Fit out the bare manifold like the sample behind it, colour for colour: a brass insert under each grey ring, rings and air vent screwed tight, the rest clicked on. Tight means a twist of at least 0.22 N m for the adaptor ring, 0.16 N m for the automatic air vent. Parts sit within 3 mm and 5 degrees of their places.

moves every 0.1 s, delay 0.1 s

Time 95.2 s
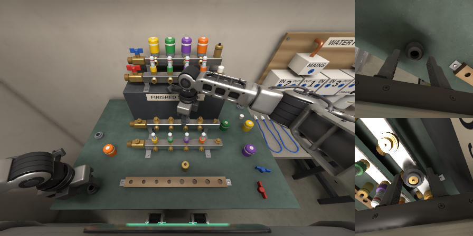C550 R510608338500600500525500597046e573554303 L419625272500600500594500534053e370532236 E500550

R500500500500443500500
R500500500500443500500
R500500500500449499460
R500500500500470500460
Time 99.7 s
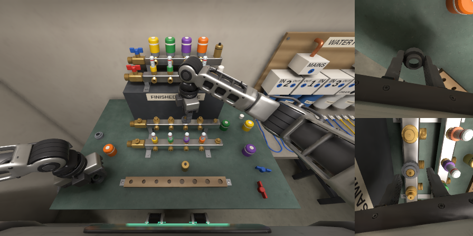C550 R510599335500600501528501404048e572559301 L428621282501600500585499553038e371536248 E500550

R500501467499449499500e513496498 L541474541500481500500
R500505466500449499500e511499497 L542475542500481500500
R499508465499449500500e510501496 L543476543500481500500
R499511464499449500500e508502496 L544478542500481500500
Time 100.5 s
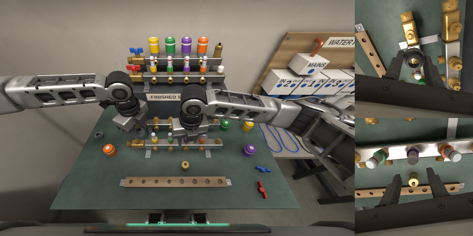C550 R509605305500600501597500524048e581558299 L465600318500600499541501591038e398537293 E500550

R497525471500467500500 L548493538500480500500
R498522480500480500500 L546500533501481500500e549499521
R499513490499491500500 L536508522501484500500
L524512512501489500500
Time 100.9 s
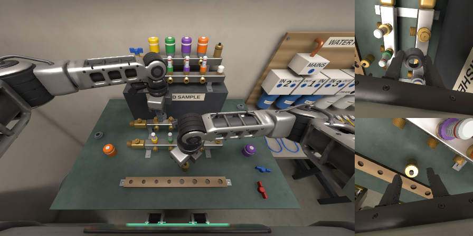C550 R508616292500600500572499569048e580562297 L486597335500600499511501599038e421536305 E500550

R499500500500500500500 L511510504501494500500
L503504501
R500500500
hold
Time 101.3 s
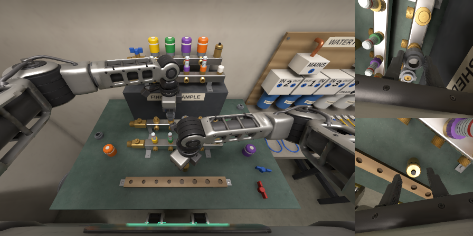C550 R508617292500600500571500571048e580562297 L493600338500600500500500600038e428538307 E500550

hold
L499504500500496500500
L499508500500491500500
L500511501500489500500
L500513501501489500500
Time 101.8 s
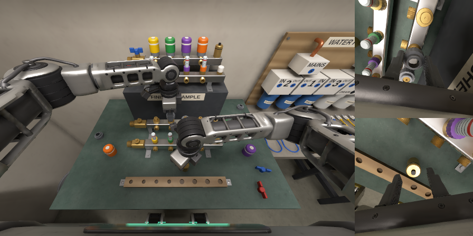C550 R508617292500600500571500571048e580562297 L493602338500600500494500600038e428539307 E500550

L500512500
L500510499500498500500
L500506500
L500503500500504500500
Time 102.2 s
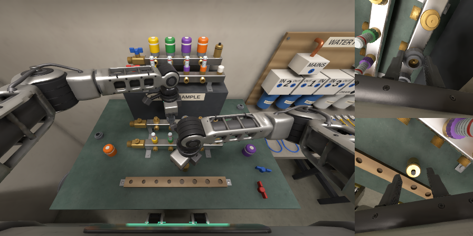C550 R508617292500600500571500571048e580562297 L493607338500600500483500599038e428542306 E500550

L500501500500523500500
L500501500500544500500e501496501
L500501500500554500500
L500501500500556500500
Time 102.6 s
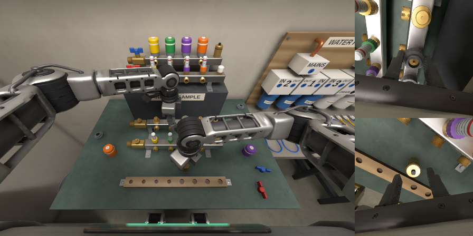C550 R508617292500600500571500571048e580562297 L493607338500600500517500599038e428542307 E500550

L500501500500556500500e501497501
L500501500500555500500
L500501500500555500500
L500501500500556500500e501496501
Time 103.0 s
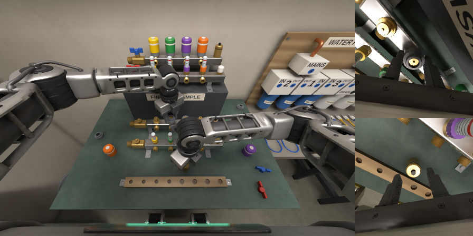C550 R508617292500600500571500571048e580562297 L493607338500600500585500553038e428540307 E500550

L500501500500556500500
L500501500500555500500
L500501500500555500500
L500501500501556500500e501495501
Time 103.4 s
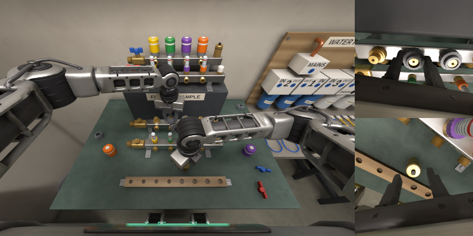C550 R508617292500600500571500571048e580562297 L493607338500600500596500473038e429539307 E500550

L500501500501556500500
L500501500500555500500
L500501500500555500500
L500501500501555500500e501496501
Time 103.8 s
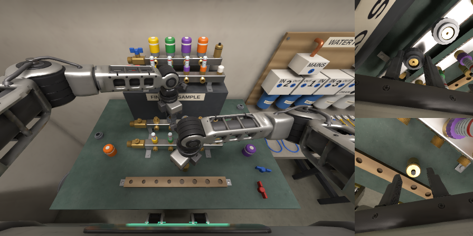C550 R508617292500600500571500571048e580562297 L493607338501600500544500410038e429538307 E500550

L500501500501556500500
L500501500501556500500
L500501501501555500500
L500501501501551500500
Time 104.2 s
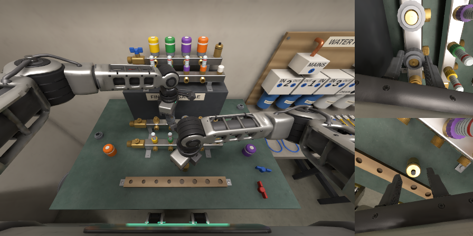C550 R508617292500600500571500571048e580562297 L493607338500600500463500407038e429537307 E500550

L500501501501532500500e500497500
L500501501501512500500
hold
hold
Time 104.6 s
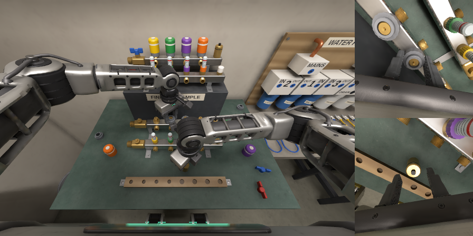C550 R508617292500600500571500571048e580562297 L493608338500600500423500436038e429537308 E500550

L500501501500500500510
L500501501500499500509
L500501500
L500500500501500499500
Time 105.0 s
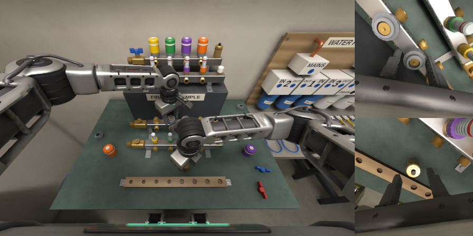C550 R508617292500600500571500571048e580562297 L493608338500600499423499436047e430537307 E500550

L500499500501496499500
L500498500500475500500
L500498500499453500500
L500499500500443500500e500501500
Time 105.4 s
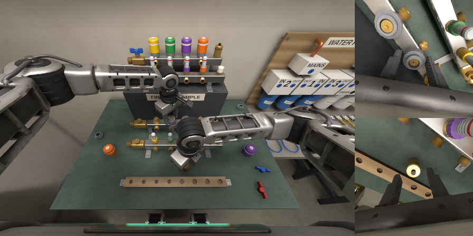C550 R508617292500600500571500571048e580562297 L493608338500600500434500424047e429537307 E500550

L499499500500441500500
L500499500500441500500e500500500
L500500500500440500500
L501500500500440500500
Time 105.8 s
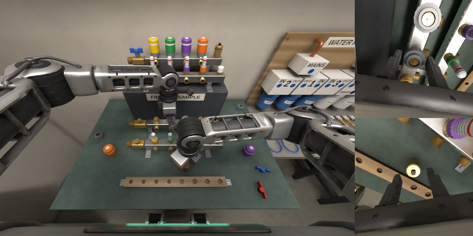C550 R508617292500600500571500571048e580562297 L493607338500600500516500401047e429538307 E500550

L500501500499441500500e500500500
L500500500499441500500
L500500500500441500500
L500500500500441500500
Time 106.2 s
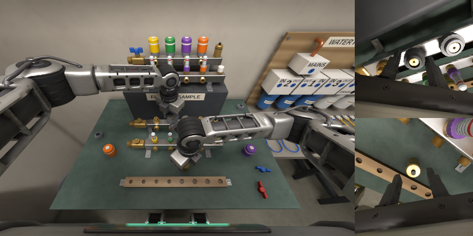C550 R508617292500600500571500571048e580562297 L493607338500600500587500451047e429538307 E500550

L500500500500440499500e498503499
L500500500500440500500
L500500500500441500500e500500500
L500500500500441500500
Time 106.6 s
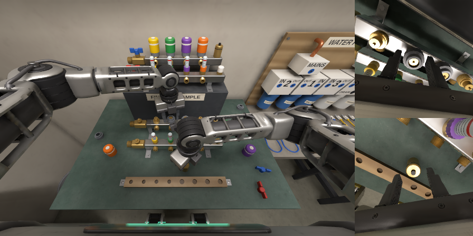C550 R508617292500600500571500571048e580562297 L493607338500600500593500538047e429540307 E500550

L500500500500441500500
L500500500500441500500
L500500500500445500460e500501500
L500500500500465500460
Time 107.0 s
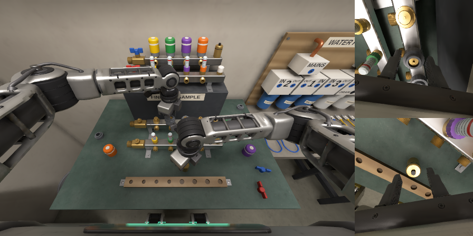C550 R508617292500600500571500571048e580562297 L493607338500600500529500596047e428542307 E500550

L500500500500487500460
L500500500500498500490
L500500500500505500490
L500500500500525500490
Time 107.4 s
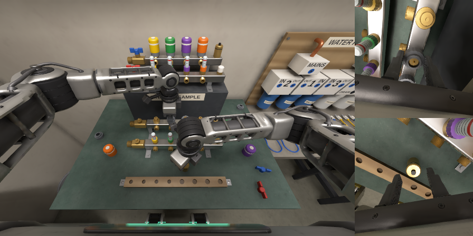C550 R508617292500600500571500571048e580562297 L493607338500600500498500600038e428541307 E500550

L500500500500547500500
L500500500500558500500
L500500500500559500500e501495501
L500500500500559500500
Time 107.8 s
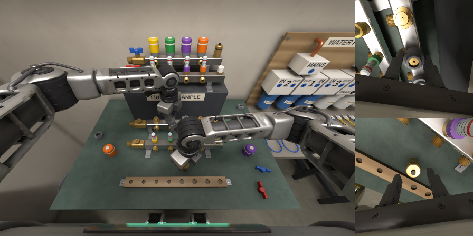C550 R508617292500600500571500571048e580562297 L493607338500600500554500584038e428541307 E500550

L500500500500560500500
L500500500500560500500e501496501
L500500500500559500500
L500500500500559500500
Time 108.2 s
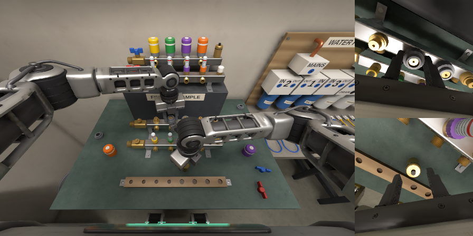C550 R508617292500600500571500571048e580562297 L493607338500600500599500510038e429539307 E500550

L500500500500559500500e499496500
L500500500500560500500
L500500500500560500500
L500500500500559500500
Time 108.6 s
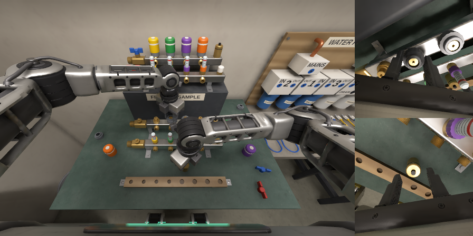C550 R508617292500600500571500571048e580562297 L493607338500600500570500429038e429538307 E500550

L500500500500559500500e499495500
L500500500500560500500
L500500500500560500500
L500500500500559500500
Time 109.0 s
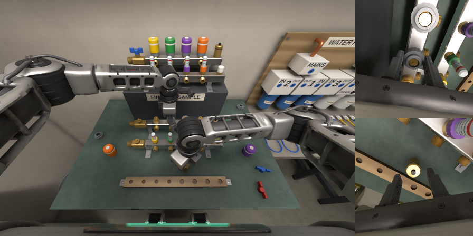C550 R508617292500600500571500571048e580562297 L493607338500600500488500401038e429537307 E500550

L499500501500555500500e499496500
L500500501500535500500
hold
hold
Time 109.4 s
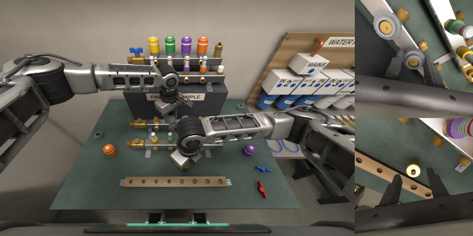C550 R508617292500600500571500571048e580562297 L493607338500600500424500435038e429536308 E500550

L500500501500500500500
hold
hold
L500500501500499500510
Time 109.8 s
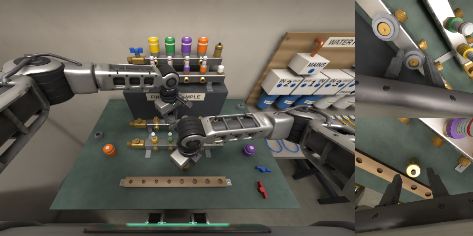C550 R508617292500600500571500571048e580562297 L493607338500600500423500436038e429536308 E500550

L500500501500499500509
hold
hold
L500500499500496500500
